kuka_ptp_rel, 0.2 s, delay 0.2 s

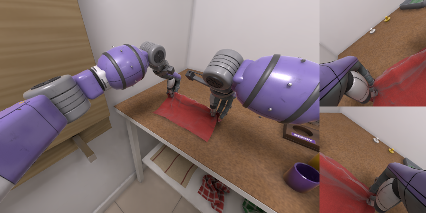R joints 124 21 -83 89 51 -97 89, 632 -57 67, 0 0 -100, 90 -44 0, 0, tips 16 40 123, 22 51 125, 5 47 125, -13 47 121. L joints 119 28 -70 63 72 -65 7, 721 123 65, 0 0 -100, -89 45 0, 0, tips 15 -45 123, 20 -56 126, 2 -50 125, -13 -47 121. Torso joints 267. Base. Head 17 35. Camera 211 26 366, 78 24 -58, 30 -96 0

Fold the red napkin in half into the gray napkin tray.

R: PTP_REL {A1 0.57, A2 -0.07, A3 0.43, A4 -0.30, A5 0.50, A6 -0.47, A7 -0.55}
L: PTP_REL {A1 0.67, A2 -0.05, A3 0.28, A4 0.07, A5 0.10, A6 -0.94, A7 0.48}
L: GRIP(0.5)
SET_torso({t1 1.7})
